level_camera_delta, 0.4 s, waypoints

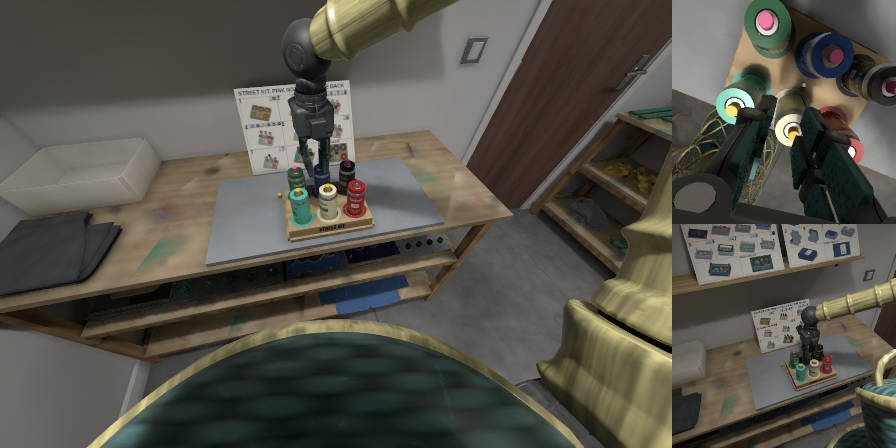R -50 334 483, 0 100 1, 94 0 34, 26. Camera 1379, 0 76 65, 100 0 0

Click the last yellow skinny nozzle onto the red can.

R422499547500429499500
